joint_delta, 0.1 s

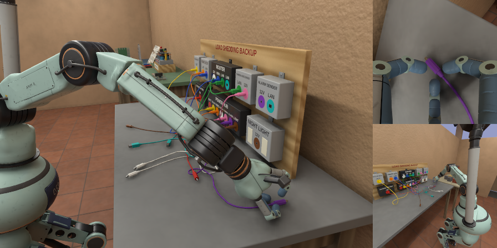R joints 39 54 59 60 37 99, 646 -416 15, 67 1 -74, -74 -1 -67, 27, tips 0 -22 133, 19 11 132, -19 10 132. Torso joints 171. Base. Camera 319 -869 424, 22 91 -35, 97 -25 -4

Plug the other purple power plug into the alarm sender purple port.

R498503500505496496499t500500501i500500500m500501500
